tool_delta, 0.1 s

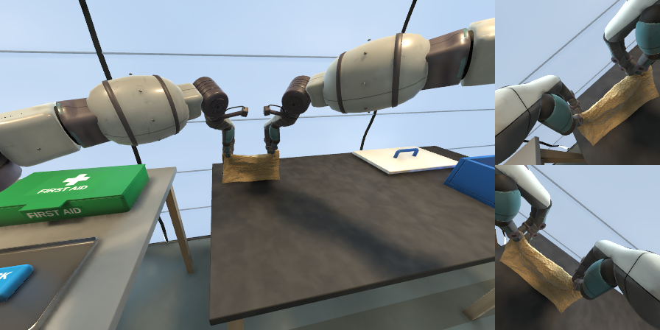R 102 275 629, 1 100 0, -26 0 96, 0, tips 21 56 150, 29 67 153, 6 69 153. L -79 278 610, 0 100 0, -5 0 -100, 0, tips 23 -53 151, 30 -73 154, 6 -71 153. Base. Head -11 29. Camera 407, 0 48 88, 100 0 0

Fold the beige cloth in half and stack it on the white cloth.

R500500478t505520491i500483492m501494497 L500499477t502476489i499520492m501506497 B500500500 E500500
